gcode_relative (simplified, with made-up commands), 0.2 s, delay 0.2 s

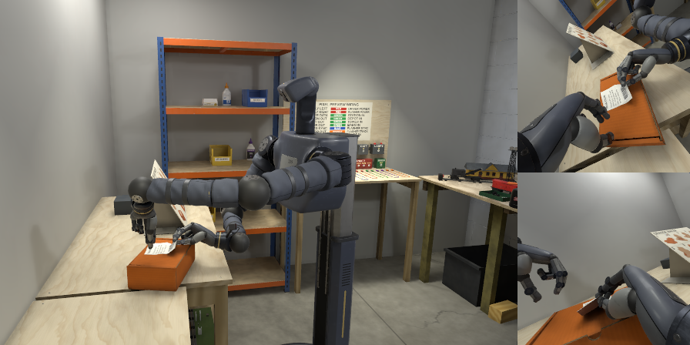R 529 -30 108, 96 13 -26, 26 -78 57, 0, tips 14 43 122, 23 49 124, 6 54 122, -10 44 55, -22 42 51. L 627 54 151, 0 0 -100, 14 99 0, 24, tips 15 -27 125, 23 -66 126, 6 -67 126, -9 -40 66, -21 -39 60. Base. Camera 776 1233 607, -39 -90 -20, -92 40 1

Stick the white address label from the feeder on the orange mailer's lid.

T1 G91 G1 X-0.2 Y-0.5 Z-0.3
T1 M100 (thumb) 0.8 0.0 -0.8
T2 G91 G1 X0.0 Y0.0 Z0.0 A0.0 B0.0 C0.0 S24.1
